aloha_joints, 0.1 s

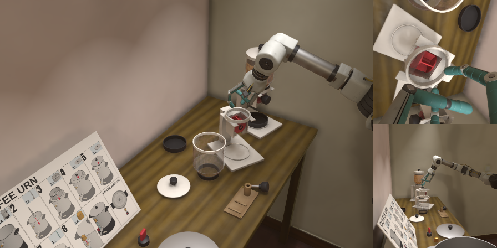R joints 63 104 -34 80 -101 86 -147, 450 -780 233, 27 -39 -88, 52 -72 47, 57, tips 0 53 155, 22 13 199, -22 13 199. Torso joints 199. Base. Camera 513 465 986, 9 -82 -56, -99 -11 -1
[1.103, 1.815, -0.600, 1.394, -1.761, 1.497, -2.561, 0.32, 0.000, 0.053, 0.155, 0.022, 0.013, 0.199, -0.022, 0.013, 0.199, 0.199, 0.000, 0.000, 0.000]

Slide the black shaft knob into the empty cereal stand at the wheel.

[1.103, 1.815, -0.600, 1.394, -1.761, 1.497, -2.561, 0.35, 0.000, 0.053, 0.155, 0.026, 0.015, 0.199, -0.026, 0.015, 0.199, 0.199, 0.000, 0.000, 0.000]
